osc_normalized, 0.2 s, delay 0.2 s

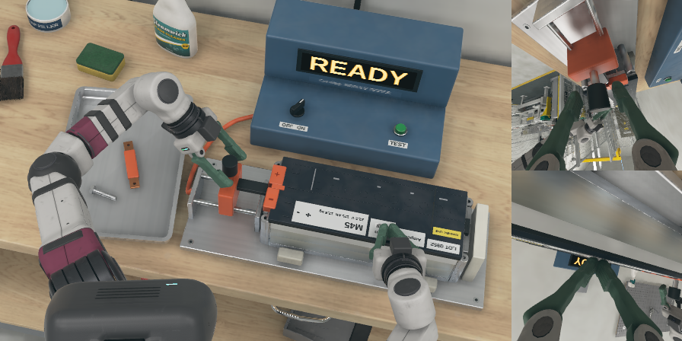R 608 168 121, 45 75 -49, -86 52 0, 0. L 425 428 153, 37 -53 -77, 82 58 0, 50. Camera -16 -307 1440, 31 46 -83, 84 -54 2

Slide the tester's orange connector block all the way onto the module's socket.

[0.000, -0.036, 0.099, 0.011, -0.017, -0.004, 0.20, -0.030, 0.045, 0.103, 0.002, 0.012, 0.001, -0.59]
